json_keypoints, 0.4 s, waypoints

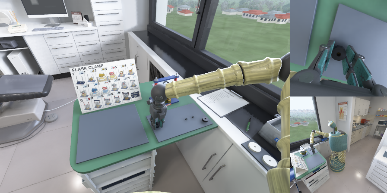R 616 -121 33, 0 0 -100, 29 -96 0, 32. Base. Head -5 40. Camera 135 -8 656, 76 -7 -64, -9 -100 0
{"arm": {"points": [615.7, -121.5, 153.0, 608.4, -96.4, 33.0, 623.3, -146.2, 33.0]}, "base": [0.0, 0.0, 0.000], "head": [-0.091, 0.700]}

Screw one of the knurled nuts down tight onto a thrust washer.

{"arm": {"points": [692.8, -133.1, 289.9, 686.3, -110.6, 170.0, 699.7, -155.0, 169.9]}, "base": [0.1, 0.0, 0.000], "head": [-0.093, 0.700]}
